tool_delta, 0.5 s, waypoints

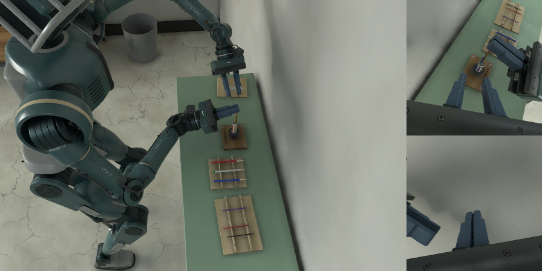R 103 985 884, 95 -31 10, 10 0 -99, 2. L 102 991 965, 22 75 -62, -94 0 -33, 28. Base. Camera 1154, 0 79 62, 100 0 0

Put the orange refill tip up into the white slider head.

R497499498500500500498 B500500500
